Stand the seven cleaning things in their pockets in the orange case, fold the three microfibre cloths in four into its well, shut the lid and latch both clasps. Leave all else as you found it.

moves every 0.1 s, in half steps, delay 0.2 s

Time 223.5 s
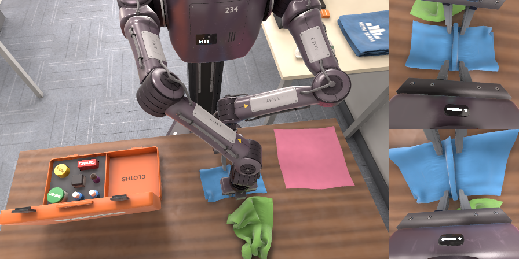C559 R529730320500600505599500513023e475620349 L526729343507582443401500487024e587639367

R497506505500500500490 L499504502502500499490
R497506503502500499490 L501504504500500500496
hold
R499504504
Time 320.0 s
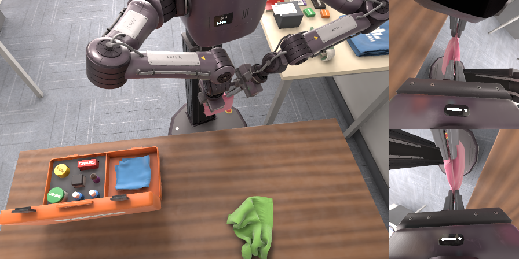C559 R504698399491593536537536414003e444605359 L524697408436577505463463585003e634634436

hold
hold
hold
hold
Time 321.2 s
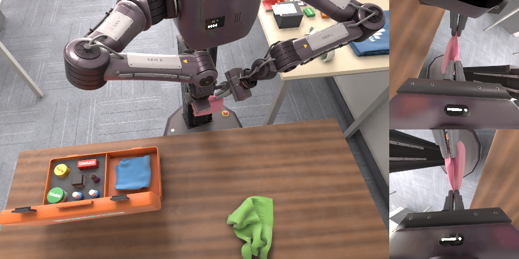C559 R489699394492593537530538412003e423605355 L509697401436576510469462587003e618634420

B508442469
B509442469
B509443470
B508446472
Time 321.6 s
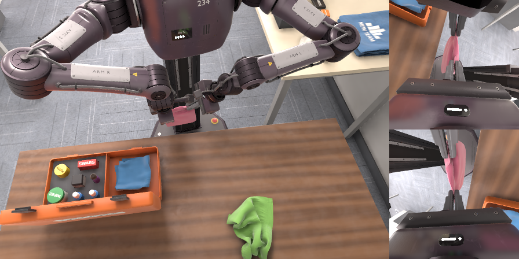C559 R459699384496593538522538410003e390605351 L480697389437576516478462590003e590634398

B507450474
B507457477
B506465482
B504475487
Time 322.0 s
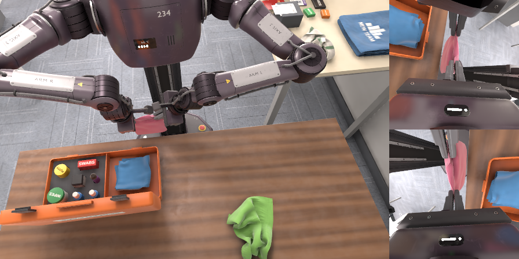C559 R431699377499593538514538408003e361605350 L452697380439576522485462591003e564634380

B502486492
L507498502
hold
hold
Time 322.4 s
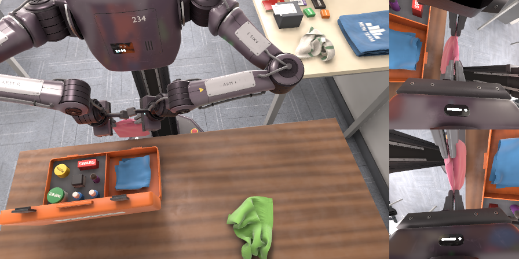C559 R419699375501593538511538408003e352605350 L441697377440576524489462592003e556634375

hold
hold
hold
hold
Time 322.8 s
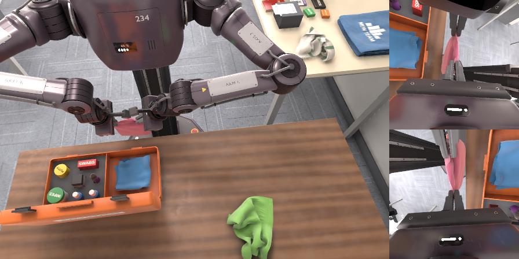C559 R421699375500593538511538408003e352605351 L442697377440576524489462592003e556634375

hold
hold
hold
hold
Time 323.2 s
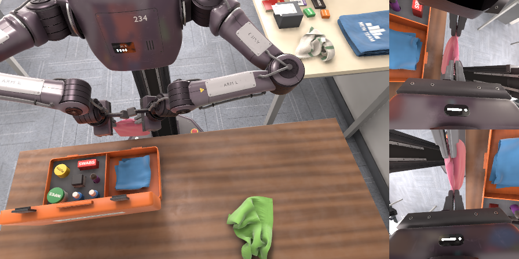C559 R420699375500593538511538408003e352605351 L442697377440576524489462592003e556634375

hold
hold
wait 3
R503506489498500501500 L504506491498500501500
R506512476496500499500 L508514477496500501500
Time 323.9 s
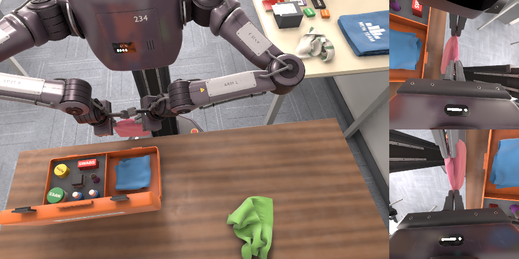C559 R420699375500593538511538408003e352605351 L442697377440576524489462592003e556634375

R508516469494500500500 L510518468494500500500
R508518462494500500500 L511518464494500500500
R507514457491502498500 L509516458492502500500
R506510453489502499500 L508512452489500499500
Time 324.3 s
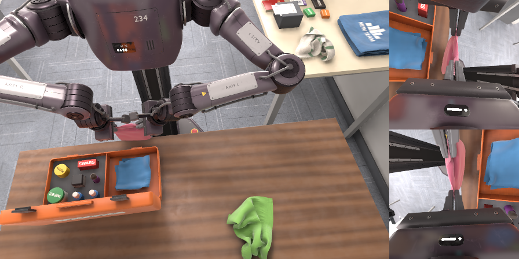C559 R422702369501594535511535407003e354606349 L443700372440577521489465593003e556634375

R505510451489500499500 L508510452489500499500
R506512453489500499500 L508510452491500498500
R506514455492500500500e518498491 L506514453493500498500
R505518457494500500500e520498490 L505520457493500498500
